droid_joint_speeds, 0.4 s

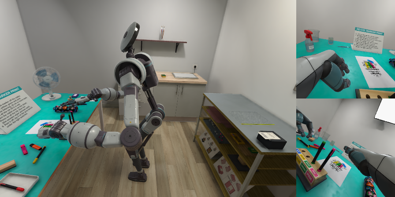R joints 49 21 -56 118 3 -55 35, 607 171 103, 34 30 -89, 72 52 46, 36, tips 73 128 92, 38 178 119, 6 189 126. L joints -9 50 29 113 73 -40 34, 550 523 107, 31 -59 -75, -89 -45 -2, 19, tips 21 -38 153, 34 -78 155, 9 -78 155. Torso joints 467. Base. Camera -258 1206 810, 15 -90 -42, -98 -19 5

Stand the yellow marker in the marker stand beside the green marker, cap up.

[0.00, 0.00, 0.00, 0.00, 0.00, 0.00, 0.00, 0.70, 0.000, 0.000, 0.000, 0.000, 0.000, 0.000, 0.000, 0.000, 0.000, 0.03, 0.34, -0.06, -0.09, -0.46, -0.26, 0.11, 0.84, 0.000, 0.000, 0.000, 0.000, 0.000, 0.000, 0.000, 0.000, 0.000, 0.000, 0.000, 0.000, 0.000]
